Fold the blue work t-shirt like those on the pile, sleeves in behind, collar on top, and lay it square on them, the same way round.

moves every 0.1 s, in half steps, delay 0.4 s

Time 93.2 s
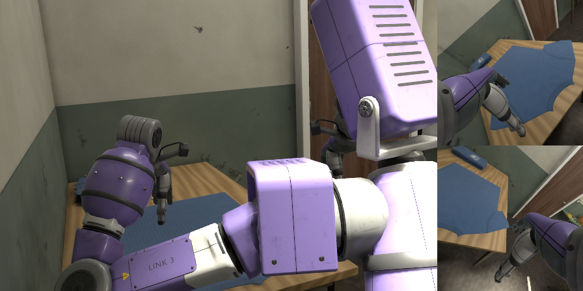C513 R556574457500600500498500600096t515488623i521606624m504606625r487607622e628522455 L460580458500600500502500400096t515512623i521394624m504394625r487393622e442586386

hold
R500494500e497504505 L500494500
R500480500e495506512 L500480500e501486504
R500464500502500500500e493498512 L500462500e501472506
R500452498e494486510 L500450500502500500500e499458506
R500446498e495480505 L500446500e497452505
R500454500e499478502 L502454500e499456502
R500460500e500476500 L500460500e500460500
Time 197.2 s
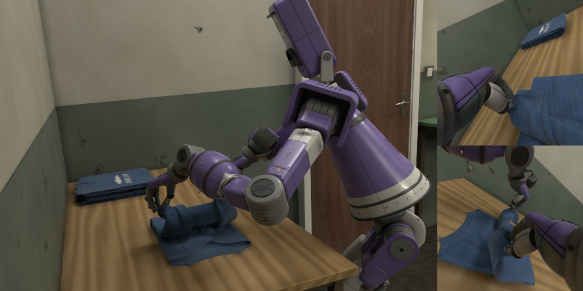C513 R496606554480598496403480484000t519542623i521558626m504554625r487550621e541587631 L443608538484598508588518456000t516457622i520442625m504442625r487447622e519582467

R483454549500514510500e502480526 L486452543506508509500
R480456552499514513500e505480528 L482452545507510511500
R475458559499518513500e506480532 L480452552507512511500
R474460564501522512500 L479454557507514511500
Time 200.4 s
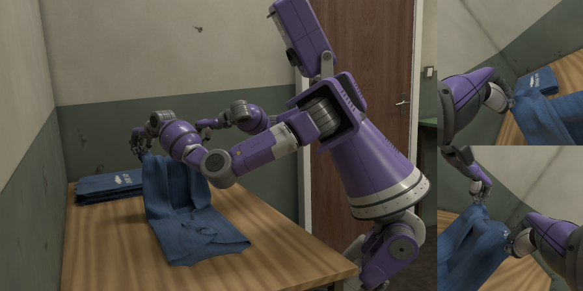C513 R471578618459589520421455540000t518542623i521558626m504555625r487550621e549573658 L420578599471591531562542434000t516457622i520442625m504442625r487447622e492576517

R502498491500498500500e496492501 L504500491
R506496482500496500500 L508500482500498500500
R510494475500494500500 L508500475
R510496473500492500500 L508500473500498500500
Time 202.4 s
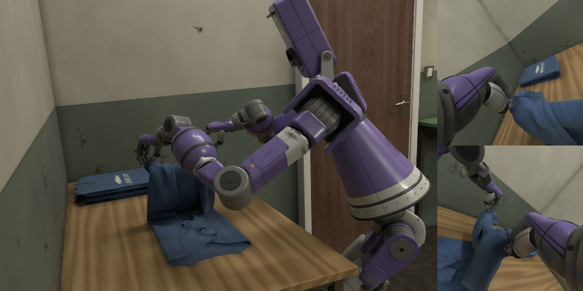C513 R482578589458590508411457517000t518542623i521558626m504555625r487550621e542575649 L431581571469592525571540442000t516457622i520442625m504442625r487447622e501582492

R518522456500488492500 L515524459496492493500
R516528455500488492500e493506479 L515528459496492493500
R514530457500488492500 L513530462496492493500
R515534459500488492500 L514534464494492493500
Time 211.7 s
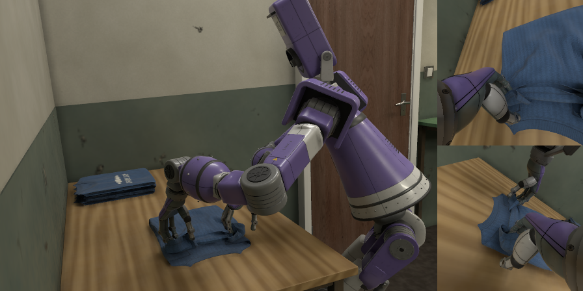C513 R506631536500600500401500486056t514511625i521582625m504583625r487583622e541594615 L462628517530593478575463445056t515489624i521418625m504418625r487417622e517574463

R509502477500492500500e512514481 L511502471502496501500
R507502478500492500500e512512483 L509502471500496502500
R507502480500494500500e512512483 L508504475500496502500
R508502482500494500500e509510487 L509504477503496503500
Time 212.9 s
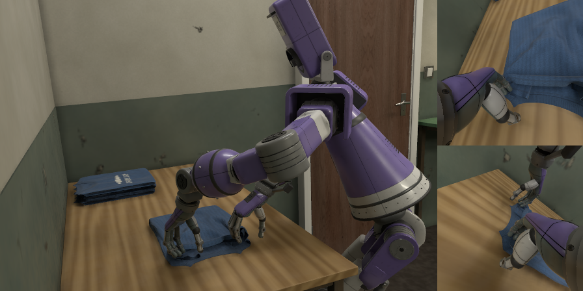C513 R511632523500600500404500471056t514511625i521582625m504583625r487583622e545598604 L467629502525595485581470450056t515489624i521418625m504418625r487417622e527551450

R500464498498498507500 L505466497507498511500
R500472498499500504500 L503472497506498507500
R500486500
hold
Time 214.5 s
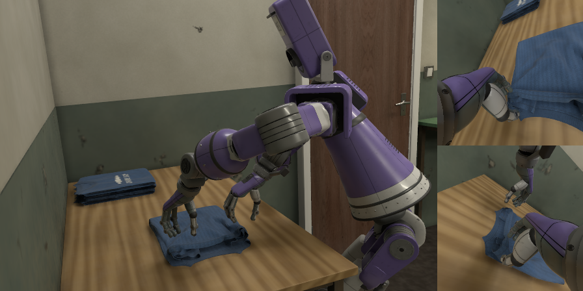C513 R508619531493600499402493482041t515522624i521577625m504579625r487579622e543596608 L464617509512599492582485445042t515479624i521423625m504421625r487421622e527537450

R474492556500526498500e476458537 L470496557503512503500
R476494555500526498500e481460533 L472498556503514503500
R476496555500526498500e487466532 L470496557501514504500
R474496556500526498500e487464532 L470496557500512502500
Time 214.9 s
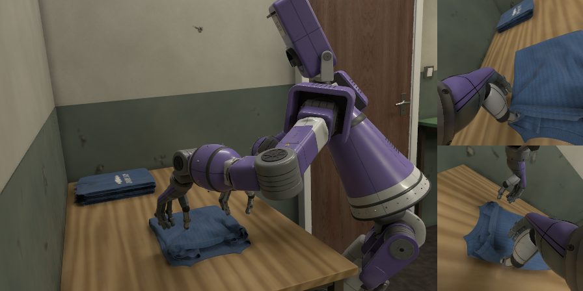C513 R503617542493600500400493498048t515516624i521578625m504578625r487579622e539591614 L458616519510599493577488438048t515484624i521422625m504421625r487421622e525562453

R474498556499528496500e487460532 L470498557500512502500
R475498558499528496500e493472531 L471500558500514502500
R474500556499528496500e502490524 L472502556500514502500
R474504556499528496500 L472504556500514502500
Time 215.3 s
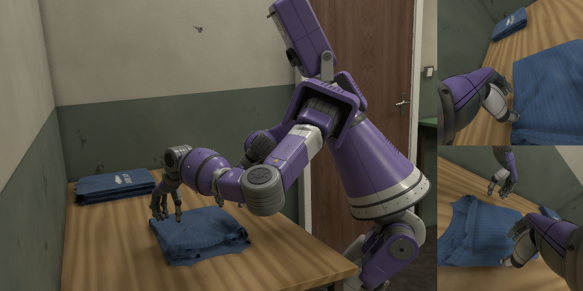C513 R498616554495600501402495518048t515515624i521578625m504578625r487579622e535582622 L451615531507600494571491430048t515484624i521422625m504421625r487421622e517575464

R476506553497528497500 L472504554500512502500
R476508553497528497500 L474508554498512500500
R477510551497526497500e505496519 L475510551498512500500
R477512549497524495500e499484523 L477510549500512500500
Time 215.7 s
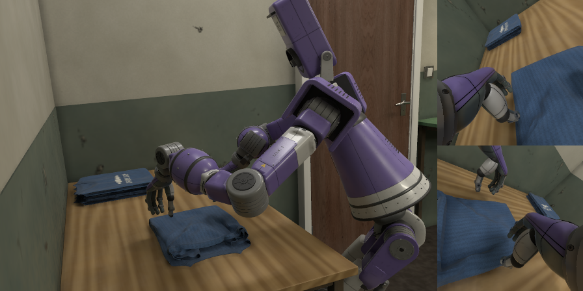C513 R492615566498600500408498539048t515515624i521578625m504578625r487579622e534577629 L445616544506600493563491423048t515484624i521422625m504421625r487421622e509580477

R478512546497524495500e500484518 L478510546500512500500
R478512546497524495500e504494516 L478512546498510500500
R479514542497522495500e507502511 L480514544498510500500
R481514540497522497500e506504509 L481516540498510500500
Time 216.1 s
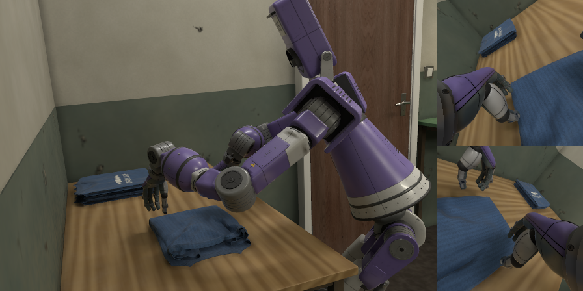C513 R487618578501600498418502557048t515515624i521578625m504578625r487579622e536577634 L439618556505600492556490418048t515484624i521422625m504421625r487421622e502582489

R482512537495520497500 L482512535500508500500
R485514532495518495500 L483512533500508500500
R486512528497516497500 L486510528498508500500
R488512526498514499500 L488510526498506500500
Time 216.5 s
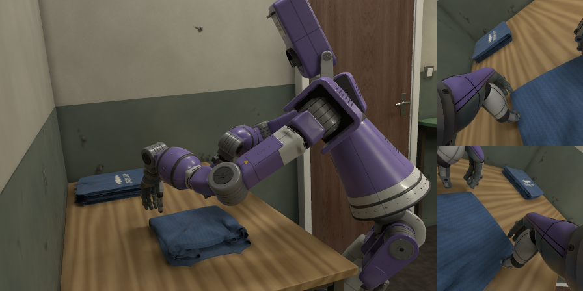C513 R482620588505600495430507571048t515515624i521578625m504578625r487579622e536576637 L434620565505599491549489413048t515484624i521422625m504421625r487421622e497582501

R492508516498510499500 L492508518
L498504509500502500500
R500500500
hold
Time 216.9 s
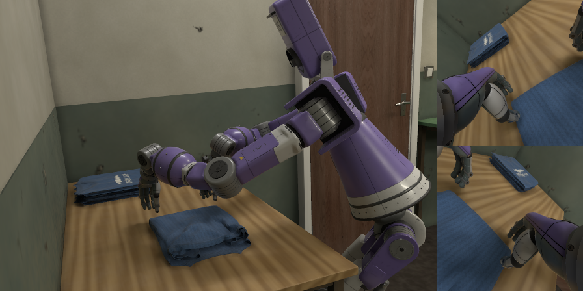C513 R479623594507599491440511579048t515515624i521578625m504578625r487579622e537577638 L431623572505599489543488411048t515484624i521422625m504421625r487421622e495580511

hold
R500506500 L500506500
R500512500 L500512500
R500516500 L500518500
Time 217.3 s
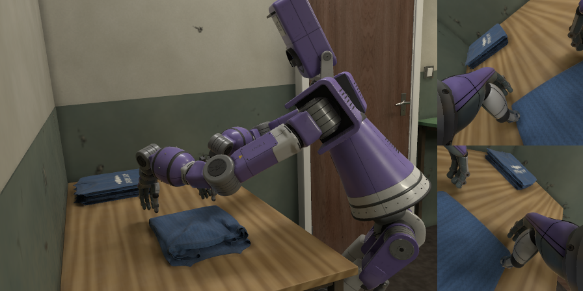C513 R479624596507599490443512581048t515515624i521578625m504578625r487579622e538577639 L430624574505599489542488410048t515484624i521422625m504421625r487421622e494579514

R500520500 L500520498
R500522500 L501522498
R500522500 L502524500
R500524500 L500526500
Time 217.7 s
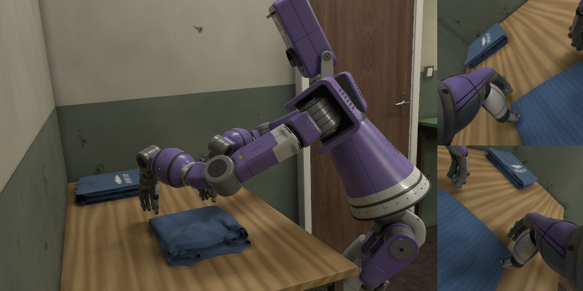C513 R479626596507599490443512581048t515515624i521578625m504578625r487579622e538578639 L430626574505599489542488410048t515484624i521422625m504421625r487421622e494580514

R500524500 L500524500
R500522498 L501522498
R501520498 L501522498
R502518500 L500518500
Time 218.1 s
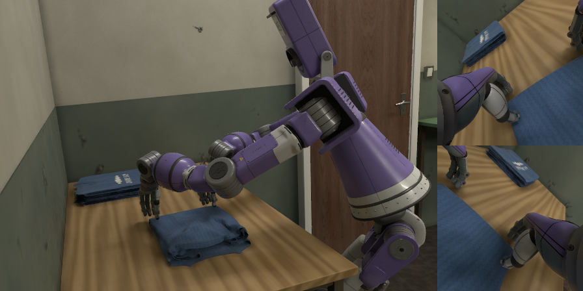C513 R479631596507599490443512581048t515515624i521578625m504578625r487579622e539580638 L430631574505599489542488410048t515484624i521422625m504421625r487421622e495582514

R500514500 L500512500
L500508500
R500504500
hold
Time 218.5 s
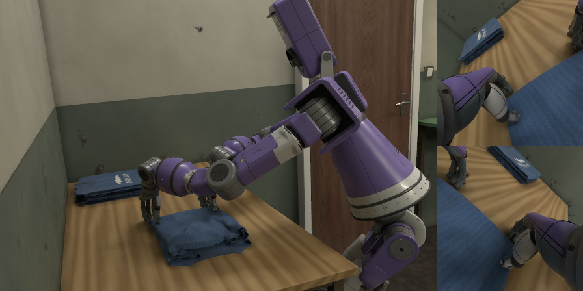C513 R479635596507599490443512581048t515515624i521578625m504578625r487579622e540582637 L430636573505599489542488410048t515484624i521422625m504421625r487421622e496583515

Lt500500501
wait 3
R501504498t500502500i500499500m500498500r500498500 L501502498t500498500i500502500m500502500r500502500
R503504495t500504500i500498500m500499500r500493500e496494499 L501502496t500496499m500501500r500506500
R505504495t501512498i500493499m500497499e496496499 L502502493t501488498i500507499m500503499r500506500
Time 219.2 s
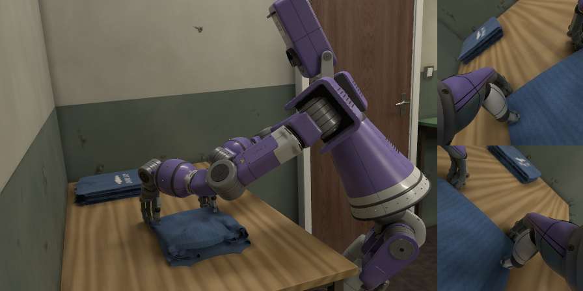C513 R479636596507599490443512581048t515515624i521578625m504578625r487579622e540583637 L430637573505599489542488410048t515485625i521422625m504421625r487421622e496584515

R505504495t501516498i500491499m500496499 L502500493t500496500i500504500m500504500r500503500
R503502495t502521496i499488498m500493499r500497500 L502500493t500497500i500504500m500504500r500503500
R503502497t502522495i499488498m500492499r500496500 L501502496t500498501i500504501m500504501r500504500
R503502497t502518495i500489498m500492499r500495500 L501502496t500497500i500504500m500505500
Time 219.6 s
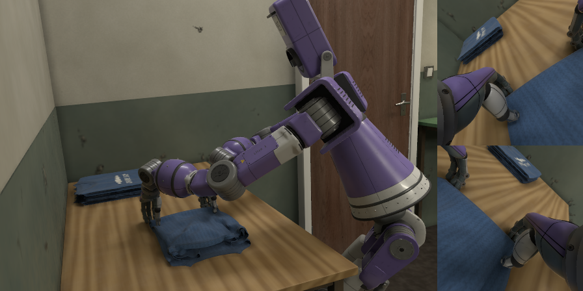C513 R479636595507599490443512581044t515517624i521577625m504577625r487575622e540582637 L431637573505599489542488410044t515482624i521424625m504423625r487425622e496584515

R503502495t501514496i500491498m500493499r500494500 L503502495t500496500i500505500m500505500r500505500
R503502495t501510497i500492498m500494499r500494500 L502502493t500496500m500505500
R505502495t501509497i500491498m500494499r500495500 L501502494t501492498i500506498m500502499r500505500
R505502495t501510497i500491498r500496500 L501502496t502482495i499512497m500505498r500505500
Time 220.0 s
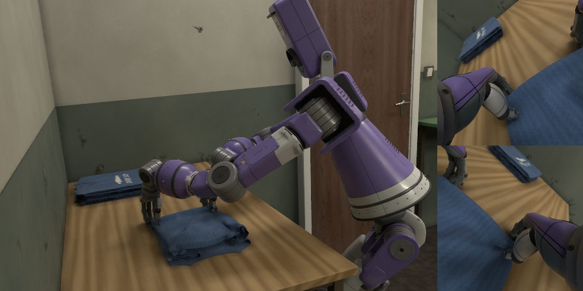C513 R480636594507599490443512581014t516537621i520564623m504569624r487570622e540582637 L431637572505599489542488410034t515477624i521429626m504427625r487429622e497584513

R505502495t501510496i500490497m500495499r500497500 L503502495t503475492i499516496m500507498
R505504495t501511496i499490497m500495499r500497500 L502500493t502479493
R502504493t501512495i499489497m501494499r500497500 L501500494i500511497m500505499r500502500
Lt501485494i500512496m500505498r500503500
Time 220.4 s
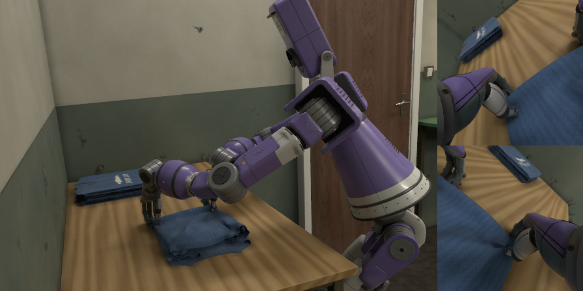C513 R480636593507599490443512581005t517542620i521561624m504563623r487563622e540582636 L432637570505599489542488410024t515472624i521434625m504432625r487435622e497585512

Rt501511496r500498499 Lt501484494i500513495m500505498r500503500
R502504500t501512495i500488496 Lm501506499r500503500
Rt501514494m500494498r500498500 Li499514496
Ri499487496 Lt501483494r500502500
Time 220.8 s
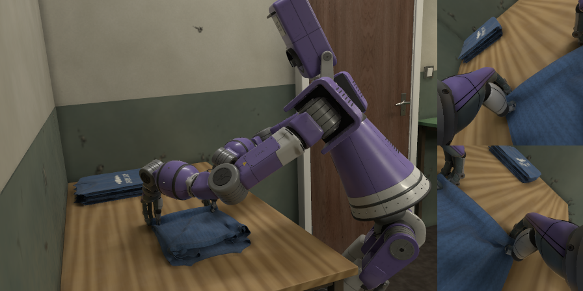C513 R481636592507599490443512581004t517542621i521561624m504561624r487560622e539583636 L432637569505599489542488410009t516462622i521438625m504437624r487438622e498585510

R502504500 Lm500506498r500502500
Lt501482493i499515495m500507498r500502500
Rt501515494m500494498r500498499 Lt501481492i499516494m500507497r500502500
R502504500 L500502498m500507497r500502500
Ri500487495 Lm500507497
Rm500494498
hold
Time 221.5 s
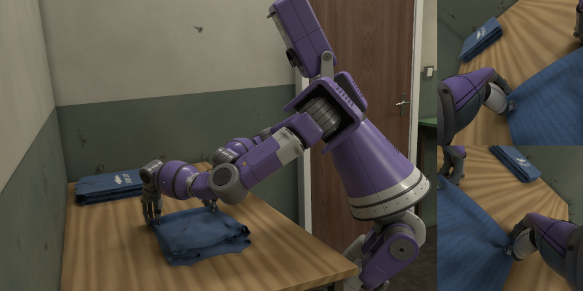C513 R481636592506599490443512581004t517542621i520560625m504560624r487557622e539583636 L432636569505599489542488410008t517461622i521439625m504438625r487443622e498585510

hold
Rt501516494
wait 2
R502496500504500501500t501516493i499485495r500498500 L500492498502500501500
R503486497507498502500m501493497 L501482498505498503500
R503476495507496504500 L501476498507498504500
R501470498508496508500i500485495 L500468498509498504500
R501466498510496508500 L500464498511498503500
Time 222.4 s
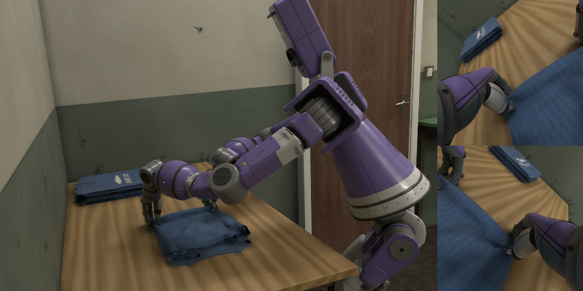C513 R481636592506599490443512581003t517542622i521561625m504560625r487557622e539583636 L432636569505599489542488410007t517461622i520439625m504439625r487444622e498585510

R501464498512496507500 L501464496512498505500
R503462495512496507500t501517493m500493498r501498500 L501464496512498505500
R503462497510496508500e490478500 L501462496512498505500
R501466498510496508500i499484494e490478500 L501464498509498504500
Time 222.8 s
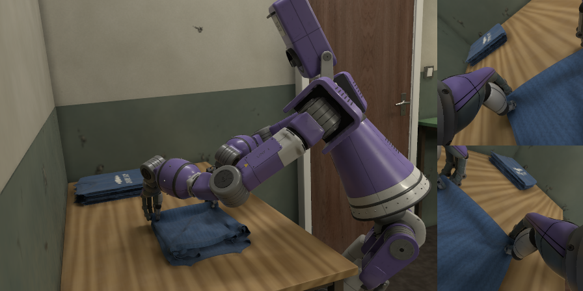C513 R481630592502600496440504580003t517542622i520560625m504559625r487556622e538581636 L432630569502600495543495410007t517461622i520439625m504439625r487444622e498586506

R501470498510496508500t501518492m500492496r500498499e491482498 L501468498509498504500
R501474498510496506500 L500474498509500504500
R501478498507498504500 L500478498507500502500
R501488498m501493497
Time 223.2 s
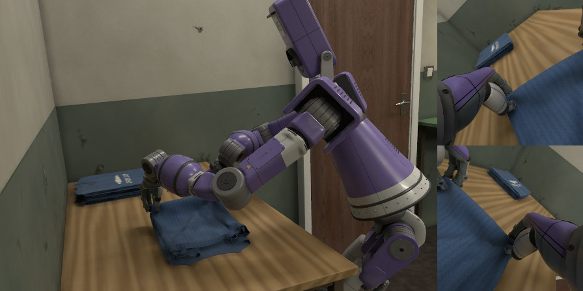C513 R482621591495600506438492578003t517542622i521561626m504559625r488555622e536576635 L433621569498600504545505411007t517461622i520439625m504439625r487444622e500585500

hold
L500500500
hold
hold
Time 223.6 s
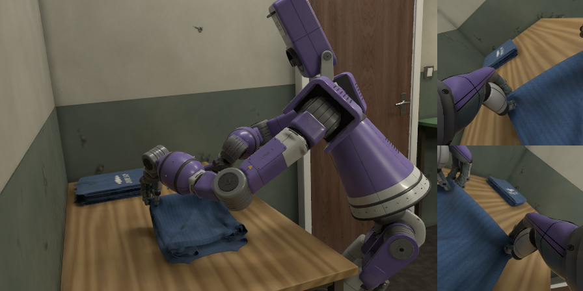C513 R482617591491599511436486576002t517542622i520561626m504558625r487554622e535574635 L433616568495599509545510411007t517461622i520439625m504439625r487444622e500585498

R499494504500498500500 L500494500505500503500
R499488506500496502500e495480514 L500488500507500504500
R499484506503494503500e493472514 L500486502507498504500
R499482506505494503500e495472512 L501482504507498504500
R500480508505492505500 L501478504507498504500
R502478510505492505500 L501480504509498502500
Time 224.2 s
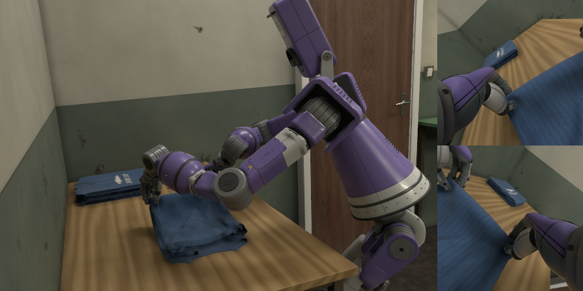C513 R481616592491599511436486575003t517542622i520561626m505559625r487554622e534572636 L433616568494599511545512412007t517461622i520439625m504439625r487444622e501586497

R501476512507492504500 L503478505509498504500
R498474511508492506500 L503474505509498504500
R499472513508492508500 L503472503509496504500
R499468515506490509500 L503468505509496504500e501496487
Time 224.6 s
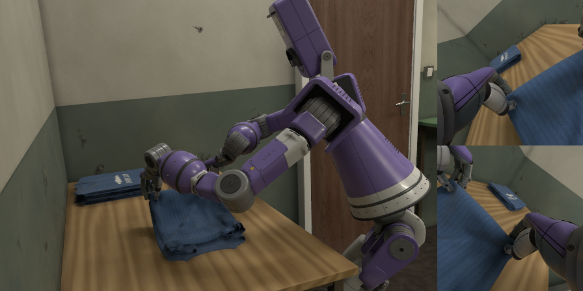C513 R481612593487598513433482572003t517542622i520561626m505559625r487554622e534568638 L433612569491598516546518413007t517461622i520439625m504439625r487444622e502586496

R501468514506490507500 L503466505510496506500
R502466516508490506500 L503466505510496506500
R500464518508490508500e506470523 L506466507510496506500
R500464518506490509500e508468525 L506464507510496506500
